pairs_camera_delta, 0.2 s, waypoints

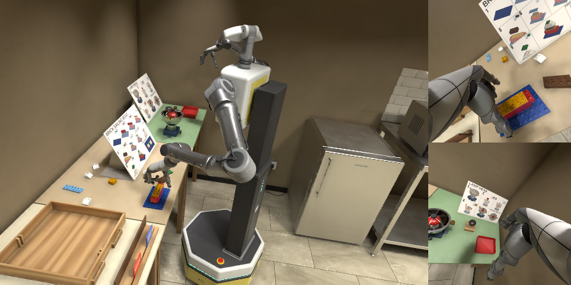R -40 -557 1995, -11 87 48, -87 -32 38, 104, tips 9 -10 133, 25 112 135, 7 113 135, -11 113 131. L -277 195 1354, -11 87 48, 99 14 -2, 82, tips 9 10 133, 22 -108 136, 5 -68 124, -11 -43 72. Base. Camera 951, 11 -87 -48

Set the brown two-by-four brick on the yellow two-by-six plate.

R: position x=+0 y=+0 z=+0 rotation rx=+0.0 ry=+0.0 rz=+0.0 | L: rotation rx=+0.0 ry=+0.0 rz=+0.1 grip=+21 thumb thumb_x=+0 thumb_y=+0 thumb_z=+0 index index_x=+3 index_y=-4 index_z=-1 middle middle_x=+2 middle_y=-40 middle_z=+12 ring ring_x=+0 ring_y=+0 ring_z=+0 | base forward=+0 left=+0 turn_left=+0.0
